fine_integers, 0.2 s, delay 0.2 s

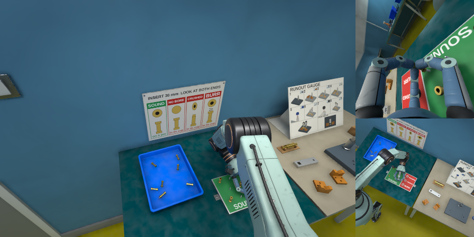R 308 -233 51, -92 -23 -31, 30 9 -95, 5, tips 0 -11 132, 9 5 132, -9 5 132. Base. Camera 55 184 732, 74 -24 -63, -31 -95 0
30779,-23286,5105,-12729,-16480,11781,458,0,-1053,13189,879,503,13179,-907,471,13161,0,0,0

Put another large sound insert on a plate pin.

30774,-23287,4632,-12737,-16486,11780,0,0,-504,12833,167,14,12664,-195,134,12703,-1,-1,0
